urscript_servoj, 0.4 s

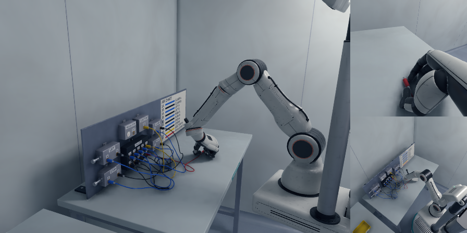R joints -2 36 107 -79 64 159, 647 -164 850, 44 -23 -87, -47 -88 -1, 10, tips 25 44 155, 25 89 157, 9 61 105, -14 57 93, -31 56 83. Torso joints 517. Base. Camera -176 1068 1471, 62 -74 -26, -76 -64 1
servoj([-0.0412, 0.6288, 1.8589, -1.3725, 1.1216, 2.7666])
rq_move(237)
set_thumb([0.025, 0.044, 0.155])
set_index([0.025, 0.089, 0.157])
set_middle([0.009, 0.061, 0.105])
set_ring([-0.014, 0.057, 0.093])
set_little([-0.031, 0.056, 0.083])
set_torso([0.517])
set_base([0.000, 0.000, 0.0000])

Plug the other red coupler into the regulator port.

servoj([-0.0481, 0.6445, 1.8049, -1.3277, 1.2017, 2.7327])
rq_move(234)
set_index([0.025, 0.090, 0.157])
set_middle([0.009, 0.062, 0.106])
set_ring([-0.014, 0.057, 0.094])
set_little([-0.030, 0.055, 0.084])
